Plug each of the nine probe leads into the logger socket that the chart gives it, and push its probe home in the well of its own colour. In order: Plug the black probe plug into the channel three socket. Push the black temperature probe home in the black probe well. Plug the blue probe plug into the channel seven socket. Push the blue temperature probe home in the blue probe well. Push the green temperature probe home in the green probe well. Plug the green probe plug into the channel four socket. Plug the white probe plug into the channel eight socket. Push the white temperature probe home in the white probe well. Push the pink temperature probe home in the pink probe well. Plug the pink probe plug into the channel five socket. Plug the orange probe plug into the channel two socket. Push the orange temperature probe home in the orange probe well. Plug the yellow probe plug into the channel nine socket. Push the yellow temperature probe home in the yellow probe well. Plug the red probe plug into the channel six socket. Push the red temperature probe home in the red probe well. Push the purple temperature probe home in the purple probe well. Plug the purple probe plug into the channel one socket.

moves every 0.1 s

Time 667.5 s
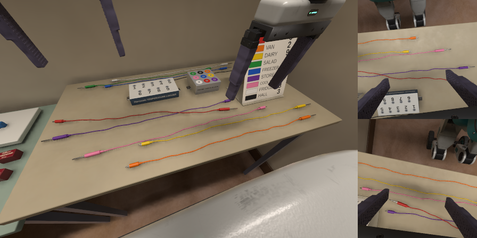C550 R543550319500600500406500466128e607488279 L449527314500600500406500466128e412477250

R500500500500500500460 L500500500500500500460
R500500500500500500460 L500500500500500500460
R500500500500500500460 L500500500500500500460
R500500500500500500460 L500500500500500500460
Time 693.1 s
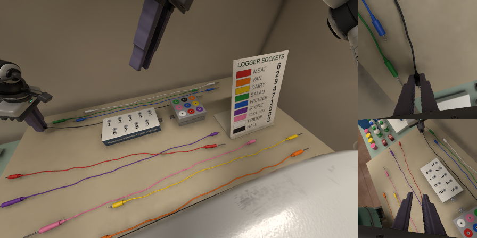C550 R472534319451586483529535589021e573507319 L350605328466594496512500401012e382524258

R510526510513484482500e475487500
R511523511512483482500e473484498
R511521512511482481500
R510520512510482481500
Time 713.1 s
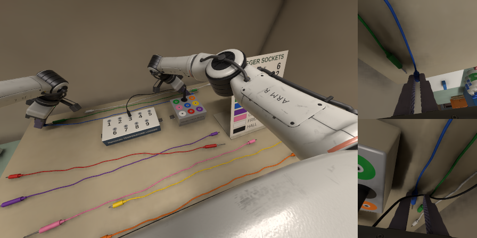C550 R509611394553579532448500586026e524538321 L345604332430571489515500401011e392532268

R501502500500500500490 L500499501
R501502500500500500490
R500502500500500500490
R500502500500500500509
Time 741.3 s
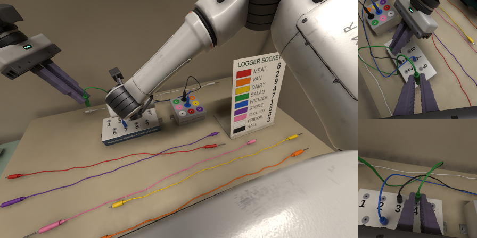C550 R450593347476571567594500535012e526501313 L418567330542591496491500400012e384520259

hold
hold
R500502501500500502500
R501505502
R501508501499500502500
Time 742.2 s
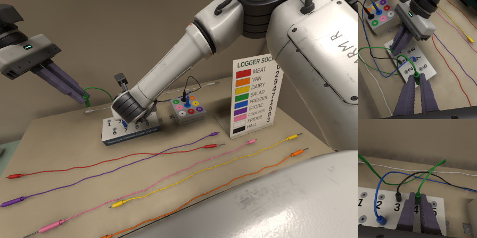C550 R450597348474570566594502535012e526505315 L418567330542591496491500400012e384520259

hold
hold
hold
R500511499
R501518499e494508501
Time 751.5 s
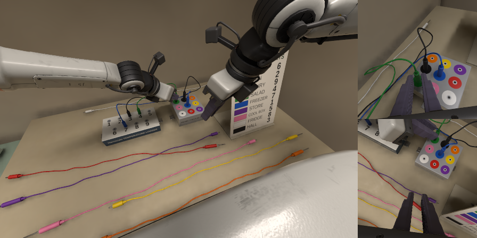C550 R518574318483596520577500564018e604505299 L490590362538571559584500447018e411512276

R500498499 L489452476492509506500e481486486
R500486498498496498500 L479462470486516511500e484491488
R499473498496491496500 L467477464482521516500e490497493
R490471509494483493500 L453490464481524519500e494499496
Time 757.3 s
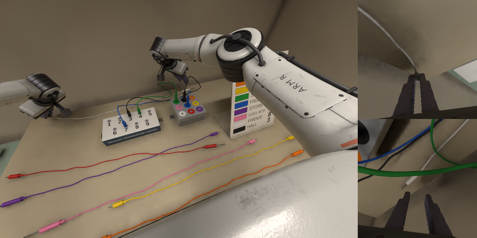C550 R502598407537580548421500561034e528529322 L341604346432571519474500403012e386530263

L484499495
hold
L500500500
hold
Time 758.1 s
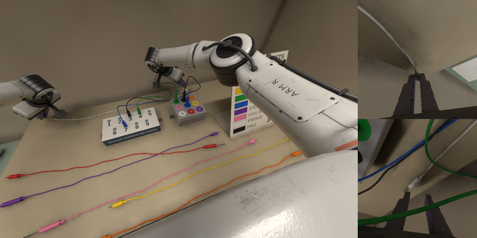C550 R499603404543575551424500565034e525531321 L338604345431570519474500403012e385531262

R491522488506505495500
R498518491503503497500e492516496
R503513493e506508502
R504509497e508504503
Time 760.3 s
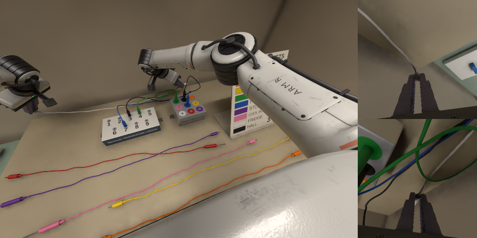C550 R498596397547574549428500570012e525531321 L340589341434574514480501402012e383524259

R501438485496506504500 L524447472498487491500
R502438481495507505500 L535456465498483488500
R504439477494508506500 L547469462499480486500
R504442471493509508500 L555482461499479485500
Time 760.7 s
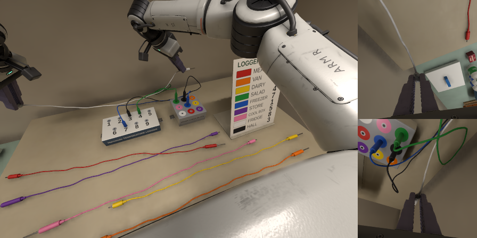C550 R499569388545581538436499577011e530515320 L357572326447585499505502400012e382513254

R505448463492512510500 L561492463500478485500
R506455455491514513500 L565498467502478484500e498491493
R505467446490517516500e534469493 L568500472503478484500
R503480439489520520500e543473494 L571500478505477484500
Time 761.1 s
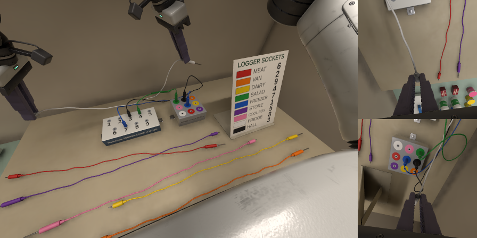C550 R501552367532593518454498589011e542501317 L385571313469595489537501407012e381509250

R499492439489522522500e550486497 L572501485507476484500
R495499444490522524500e554498499 L573501491508475483500
R491502452492522525500e553505498 L574502498510474483500
R488501460494523525500e552509495 L573501505512474484500
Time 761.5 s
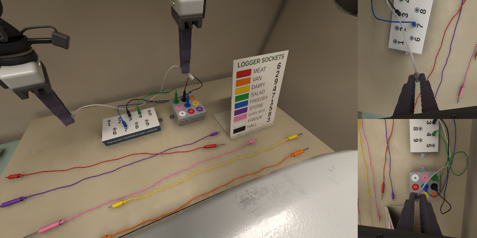C550 R499551345500600502486498599012e565498316 L416571311495600497568502427012e380508249

R487501471496523525500e551512493 L569501512514473486500
R487501480499522526500e551514490 L563501518516472487500
R489501490501522526500 L555501523517472488500
R493501498503522525500 L547500526518472489500
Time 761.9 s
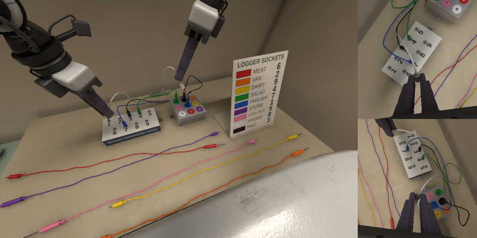C550 R495551338468594506516499599012e586504312 L439571318507598518590502456012e382507251

R500504507506522524500 L537500527520472492500
R506509512508521523500 L527500527520472494500
R510521514508518520500 L518500524520473496500
R512534514507515516500 L508502520520473499500
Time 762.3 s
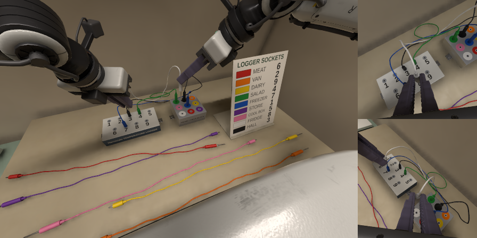C550 R497558343442575532548500588012e606516303 L451571330498586551600501502012e388503255

R508542509505509510500 L499509514519473501500
R504545504 L494517508518475503500
R501540502e502510500 L494531504513482502500
R500531501e501505501 L495541501508489501500
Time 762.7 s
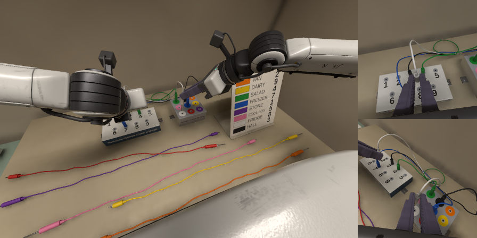C550 R499574344440570537553500585012e612525299 L450579333479573565595500531012e398503265

R500517500 L497541500
L499532500e508517512
L500518499500500500500
L500506499
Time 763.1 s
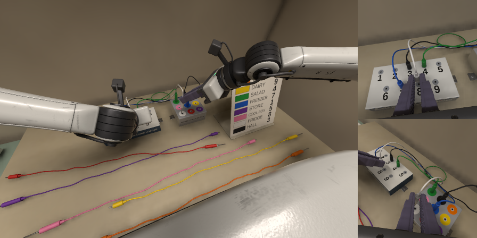C550 R499578344440571537553500585012e612526299 L449593333475570567594500535012e402510270

hold
hold
R500500500
R500499500501501499500
R500497501503501498500
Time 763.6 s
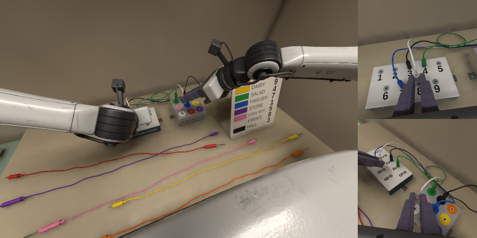C550 R499578344441571538553499585012e612526300 L449593333476571566594500535012e401510270

R500496501504500497500
R500496501505500496500
R500497501504501497500
R500498501
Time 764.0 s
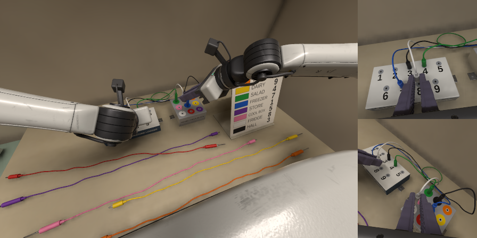C550 R499576345444571542553492584012e610524301 L449593333476571566594500535012e401510270

hold
hold
hold
R500504499500499500500 L500504501
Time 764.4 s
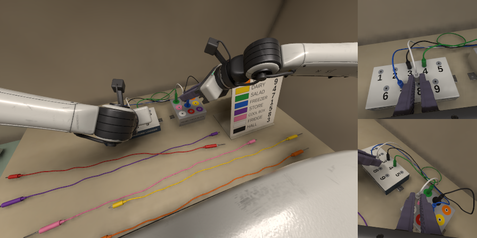C550 R499576345444571543553491584012e610524301 L449593333476571566594500535012e401510270

R500507498500499499500 L500508502501500499500
R500509499 L500509501
R500509499 L500509500
R500511499 L500509500
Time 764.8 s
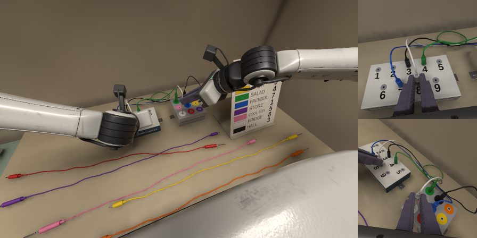C550 R499580344445571543553490584012e610525301 L449597333476570567594499535012e401513271

R501511500 L500509500
R500507500 L500506500
hold
hold
hold
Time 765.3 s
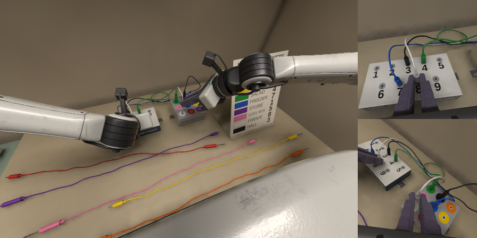C550 R499583344445572543553491584011e610526302 L449599333476570567594499535012e402515272

R500504501
R500509501
R500509501
R501510500
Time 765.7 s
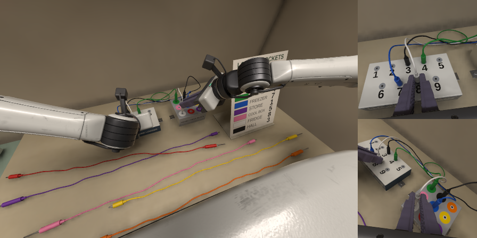C550 R499585345444571543553490584012e610527302 L449599333476570567594499535012e402515272

hold
R500505500
hold
hold
R500508500 L500509499
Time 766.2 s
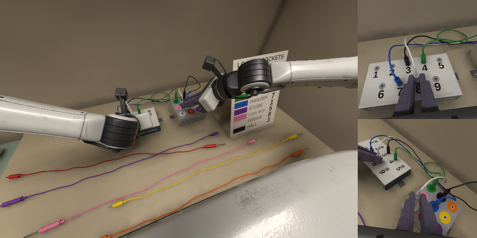C550 R499585345444571543553490584012e610528302 L449599334476570567594499535012e402515272

R500512500 L501517499
R500520500 L501519498e505508505
R501526499498500499500 L501517497
R500526500 L501518497
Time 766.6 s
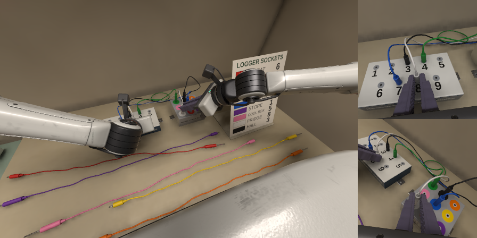C550 R499590345443569545553490584012e610530303 L449601334475567570594499535012e403517274

R500520499
R500517499
L501516497
R500510500e494496505 L501508499
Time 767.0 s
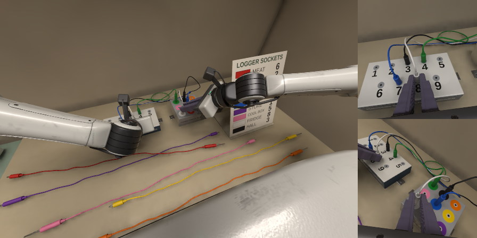C550 R499591345442568545553490584012e610531302 L449601334475567570594499535012e403517274

R499504500e494492505 L500500500
R499503500 L500499500
L500498501
hold
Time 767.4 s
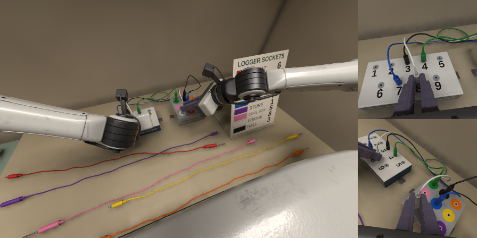C550 R499590345444571543553491584012e610528302 L449600333476570567594499535012e402515272

hold
R499502500500500499510 L500499500500500500510
R499501500500500499506 L500500500500500500506
hold
hold
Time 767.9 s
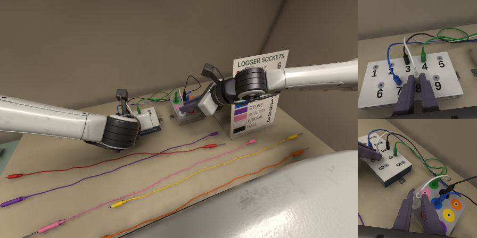C550 R499590344444571543553491584018e609528303 L449600333476570567594499535018e402515272

L500501500
hold
hold
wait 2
R507491496496500503500 L503490492500500501500
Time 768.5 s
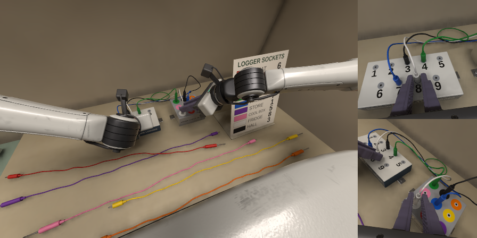C550 R499590344444571542553492584018e609528303 L449600333476571567594499535018e402515272

R514479492492500505500 L506478484499501501500
R517463491492502501500 L504462482497504500500e489472483
R517455490492505494500 L495453481493509498500e474467466
R523463482489510486500 L479462471488515497500e451474444
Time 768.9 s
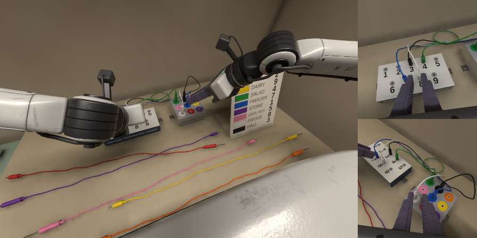C550 R507574340448578536558501582018e615525296 L449583325483575563597500525018e396505264

R530477470485515481500 L464477459484520497500e438491426
R526488457483516480500 L456487454484521498500e440506419
R519496452483515481500 L453492454486520499500e451518419
R511507462487511486500 L450495456487517500500e463526424
